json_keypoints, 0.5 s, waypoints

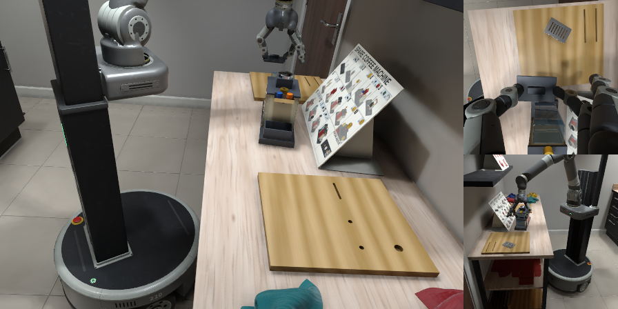R 613 -34 987, 17 18 -97, 79 -62 3, 56, tips 0 -46 176, 30 100 175, 0 34 178, -30 95 176. Base. Camera -188 -994 1329, 46 69 -55, 86 -51 8
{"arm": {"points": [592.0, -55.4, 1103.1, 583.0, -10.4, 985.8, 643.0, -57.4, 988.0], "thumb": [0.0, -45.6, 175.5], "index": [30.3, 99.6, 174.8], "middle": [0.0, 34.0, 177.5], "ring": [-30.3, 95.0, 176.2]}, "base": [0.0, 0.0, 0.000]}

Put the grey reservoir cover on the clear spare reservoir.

{"arm": {"points": [550.7, -163.5, 1107.8, 546.7, -123.3, 990.8, 595.0, -161.1, 992.2], "thumb": [0.0, -31.9, 173.2], "index": [30.3, 99.4, 174.9], "middle": [0.0, 14.5, 171.2], "ring": [-30.3, 95.2, 176.0]}}
